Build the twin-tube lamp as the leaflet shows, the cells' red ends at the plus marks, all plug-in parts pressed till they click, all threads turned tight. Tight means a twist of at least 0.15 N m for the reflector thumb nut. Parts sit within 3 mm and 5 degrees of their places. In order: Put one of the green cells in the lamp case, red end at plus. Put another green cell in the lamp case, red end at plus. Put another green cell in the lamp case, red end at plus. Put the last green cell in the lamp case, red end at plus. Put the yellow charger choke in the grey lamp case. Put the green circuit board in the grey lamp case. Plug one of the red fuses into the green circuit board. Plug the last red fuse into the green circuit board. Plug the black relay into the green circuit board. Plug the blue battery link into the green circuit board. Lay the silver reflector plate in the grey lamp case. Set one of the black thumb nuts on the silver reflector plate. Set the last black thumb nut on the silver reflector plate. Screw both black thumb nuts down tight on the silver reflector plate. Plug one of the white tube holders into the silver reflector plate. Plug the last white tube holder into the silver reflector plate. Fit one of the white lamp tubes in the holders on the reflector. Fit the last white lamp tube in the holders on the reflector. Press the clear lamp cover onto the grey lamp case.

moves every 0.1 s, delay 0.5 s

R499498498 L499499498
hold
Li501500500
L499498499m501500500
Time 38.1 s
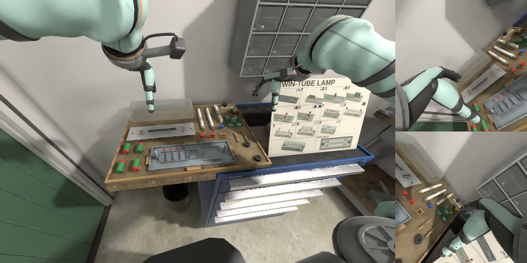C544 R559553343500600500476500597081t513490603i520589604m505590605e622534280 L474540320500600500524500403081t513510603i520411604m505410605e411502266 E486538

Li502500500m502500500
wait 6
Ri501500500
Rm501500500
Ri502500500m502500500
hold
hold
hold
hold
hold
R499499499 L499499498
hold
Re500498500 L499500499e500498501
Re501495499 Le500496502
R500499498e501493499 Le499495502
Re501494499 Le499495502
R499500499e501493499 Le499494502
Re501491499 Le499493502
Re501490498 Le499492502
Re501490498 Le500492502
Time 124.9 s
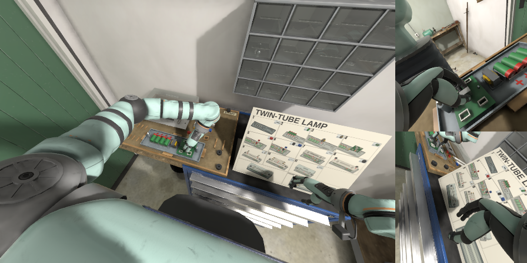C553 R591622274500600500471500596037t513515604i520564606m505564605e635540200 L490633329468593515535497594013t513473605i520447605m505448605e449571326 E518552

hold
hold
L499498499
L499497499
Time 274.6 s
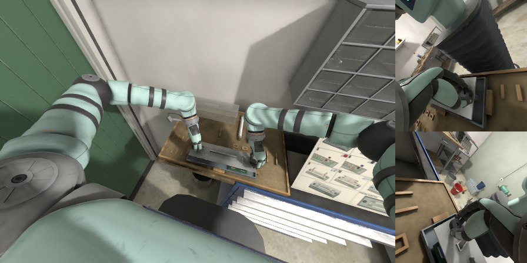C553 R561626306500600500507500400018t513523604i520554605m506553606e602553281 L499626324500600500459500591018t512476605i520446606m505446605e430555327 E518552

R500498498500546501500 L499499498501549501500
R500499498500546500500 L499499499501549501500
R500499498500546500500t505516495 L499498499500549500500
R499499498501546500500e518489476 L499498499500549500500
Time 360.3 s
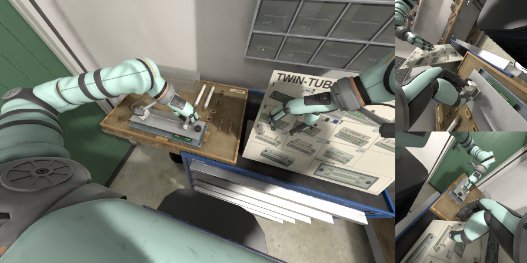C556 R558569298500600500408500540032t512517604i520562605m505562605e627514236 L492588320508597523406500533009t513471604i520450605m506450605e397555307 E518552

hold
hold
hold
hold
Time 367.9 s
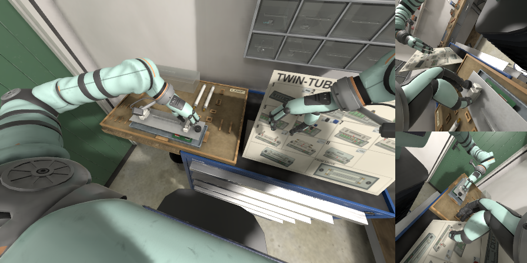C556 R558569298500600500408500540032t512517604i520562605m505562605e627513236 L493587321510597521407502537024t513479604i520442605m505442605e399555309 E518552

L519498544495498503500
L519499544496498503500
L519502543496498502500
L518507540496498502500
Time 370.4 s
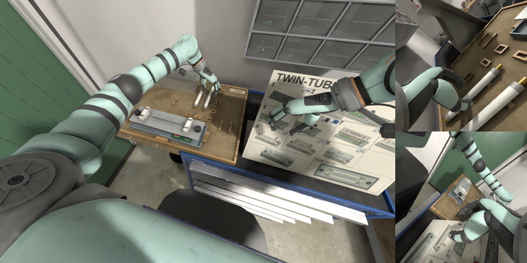C556 R558569297500600500408500540032t512517604i520562605m505562605e627513235 L515599372500600500405500532032t513483604i520438605m505438605e448559326 E518552

Lt500493499i500503500m500504499
Lt500499500i500501500m500501500
Lt500495499i500502500m500503499
Lt501488497i499506499m500506498
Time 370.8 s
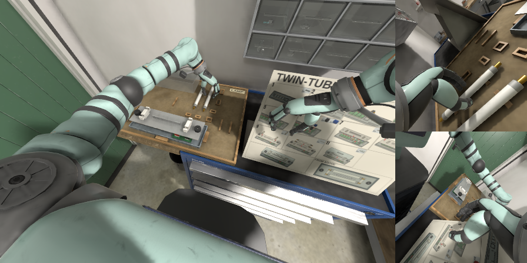C556 R558569297500600500408500540032t512517604i520562605m505562605e627513235 L514603372499600499405500531025t513479604i520441605m505442605e448560325 E518552

Lt500500501i500502500m500502500
Lt500502501i500503500m500501501
Li500498501m500500501
Lt500495499i500502500m500503499
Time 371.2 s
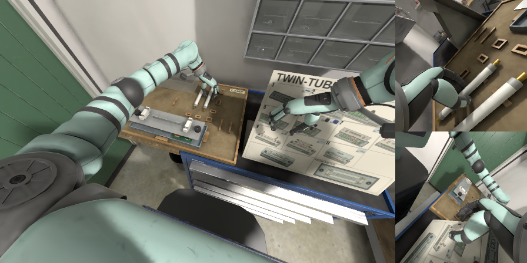C556 R558569297500600500408500540032t512517604i520562605m505562605e627513235 L514604372499600500405500531020t513476604i520443605m505444605e448561325 E518552

Lt501489497i499505499m500506498
Lt501487496i499506498m500507497
Li499505498
hold
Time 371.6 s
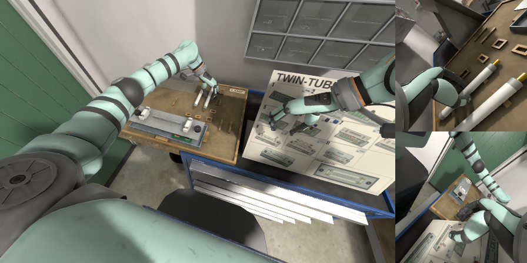C556 R558569297500600500408500540032t512517604i520562605m505562605e627513235 L514604372499600500405500531016t513474604i520446605m505446605e448561325 E518552

Li500505499m499507498
hold
hold
L499492498
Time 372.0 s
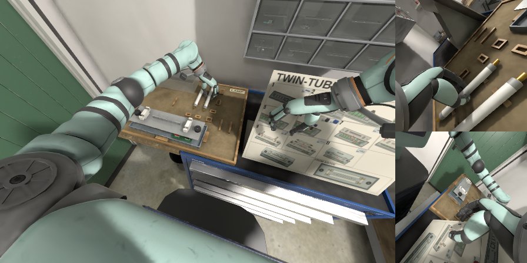C556 R558569297500600500408500540032t512517604i520562605m505562605e627513235 L514604372499600500405500531011t513471604i519447605m506448605e448561325 E518552

L499484498
L497469497500499500500
L493457494500496500500
L487458488499489500500
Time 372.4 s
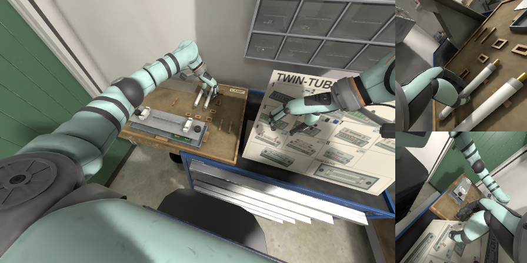C556 R558569297500600500408500540032t512517604i520562605m505562605e627513235 L514604372499600500405500531011t513471604i520448605m505448605e448561325 E518552

L481466482497483501500
L478479480496479502500
L477490479496476502500
L477497479496475502500
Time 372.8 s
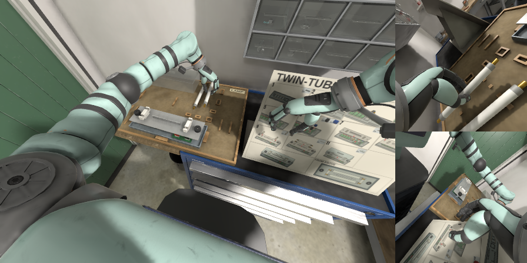C556 R558569297500600500408500540032t512517604i520562605m505562605e627513235 L513592371499600500404499528011t513471604i520448605m505448605e444556326 E518552

L478499479496476502500
L478499479496476503500
L478498479496476503500
L478499479497476503500
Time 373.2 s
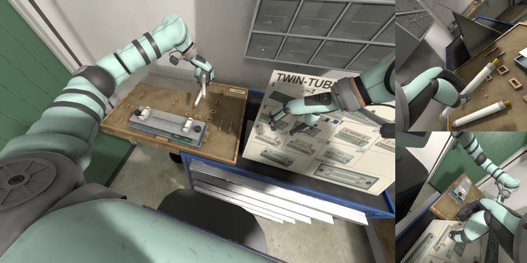C556 R558569297500600500408500540032t512517604i520562605m505562605e627513235 L505582363497600496400497497011t513471604i520448605m505448605e426551324 E518552

L478499479497477504500
L478498479497477505500
L478499479497476505500
L478499479497476505500
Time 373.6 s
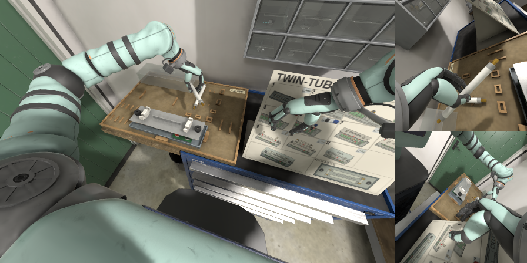C556 R558569298500600500408500540032t512517604i520562605m505562605e627513235 L495582354496599490408493461011t513471604i520448605m505448605e410546317 E518552

L479498479497476506500
L478499479497477506500
L478501480498478506500
L483506484498483505500
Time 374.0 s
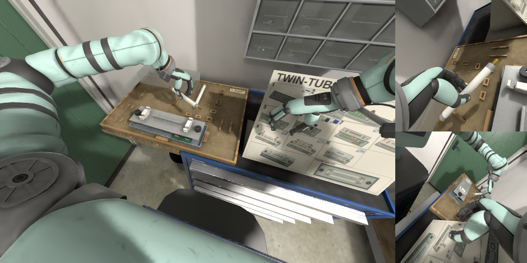C556 R558569298500600500408500540032t512517604i520562605m505562605e627513236 L485582345495599484429485431011t513471604i520448605m505448605e401538311 E518552

L489510489498490503500
L494508494499496502500
L498504497
hold
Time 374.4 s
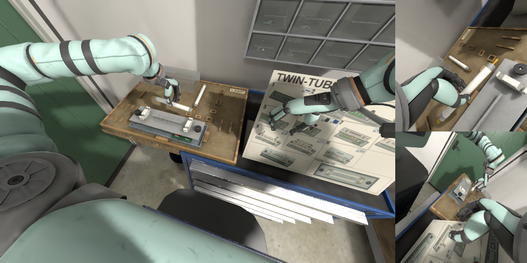C556 R558569298500600500408500540032t512517604i520562605m505562605e627513236 L475583336493598479459478411011t513471604i520448605m505448605e396532305 E518552

hold
hold
hold
hold
